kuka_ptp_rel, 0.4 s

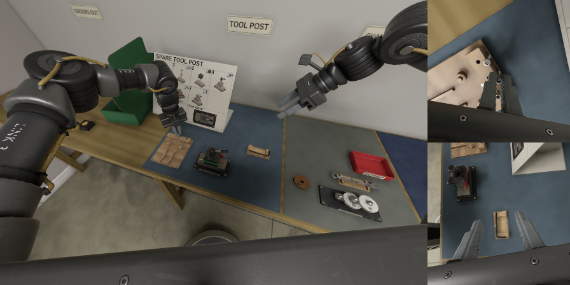R joints 111 60 -94 113 -64 25 81, 506 -269 244, 17 55 -82, 96 -29 0, 50. L joints 98 9 -116 69 -69 16 -3, 615 136 42, 0 0 -100, 42 -91 0, 8. Torso joints 732. Base. Head -4 51. Camera 126 -6 560, 62 -5 -78, -8 -100 0

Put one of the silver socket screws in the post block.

L: PTP_REL {A1 2.86, A2 0.29, A3 1.46, A4 1.92, A5 -2.30, A6 1.40, A7 0.53}
L: GRIP(0.5)
